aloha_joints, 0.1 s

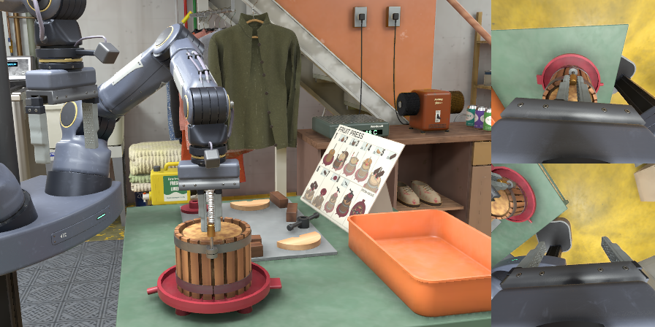R joints -40 3 -43 99 -19 79 1, 380 -301 1154, 0 0 -100, 0 -100 0, 110. L joints -19 64 27 66 -43 72 -13, 522 -88 974, 1 -1 -100, -92 -38 0, 14. Torso joints 568. Base. Camera 930 -1017 1314, -33 92 -22, 94 34 -2
[-0.334, 1.119, 0.471, 1.148, -0.753, 1.252, -0.219, 0.13, -0.707, 0.047, -0.749, 1.732, -0.325, 1.370, 0.023, 1.00, 0.568, 0.000, 0.000, 0.000]

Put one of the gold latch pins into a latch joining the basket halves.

[-0.330, 1.137, 0.461, 1.162, -0.761, 1.221, -0.211, 0.00, -0.707, 0.047, -0.749, 1.732, -0.325, 1.370, 0.023, 1.00, 0.568, 0.000, 0.000, 0.000]
